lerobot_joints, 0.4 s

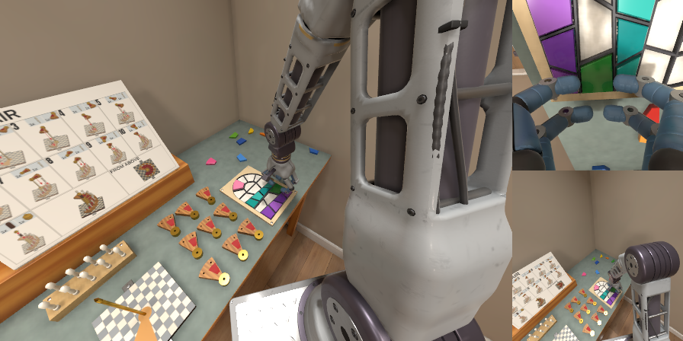R joints -3 23 132 -17 21 -20, 720 -7 825, 8 -10 -99, 78 62 0, 33, tips 18 -25 132, 18 24 131, -18 14 128, -18 -13 128. Torso joints 346. Base. Head -12 44. Camera 313 173 1322, 70 -15 -70, -21 -98 0
{"j1.pos": -2.6, "j2.pos": 23.4, "j3.pos": 132.2, "j4.pos": -17.0, "j5.pos": 20.9, "j6.pos": -20.1, "grip.pos": 26, "thumb_x.pos": 18.4, "thumb_y.pos": -25.2, "thumb_z.pos": 131.8, "index_x.pos": 18.4, "index_y.pos": 24.2, "index_z.pos": 131.5, "middle_x.pos": -18.4, "middle_y.pos": 13.7, "middle_z.pos": 128.0, "ring_x.pos": -18.4, "ring_y.pos": -13.3, "ring_z.pos": 127.6, "t1.pos": 346.4, "forward.pos": 0.0, "left.pos": 0.0, "turn_left.pos": 0.0, "pan.pos": -12.0, "tilt.pos": 44.1}

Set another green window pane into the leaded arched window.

{"j1.pos": -0.2, "j2.pos": 24.7, "j3.pos": 121.4, "j4.pos": -12.4, "j5.pos": 29.5, "j6.pos": -27.4, "grip.pos": 38, "thumb_x.pos": 18.4, "thumb_y.pos": -30.6, "thumb_z.pos": 131.3, "index_x.pos": 18.4, "index_y.pos": 32.6, "index_z.pos": 131.5, "middle_x.pos": -18.4, "middle_y.pos": 29.7, "middle_z.pos": 130.2, "ring_x.pos": -18.4, "ring_y.pos": -29.5, "ring_z.pos": 130.1, "t1.pos": 346.4, "forward.pos": -0.1, "left.pos": 0.1, "turn_left.pos": 0.0, "pan.pos": -11.9, "tilt.pos": 44.1}
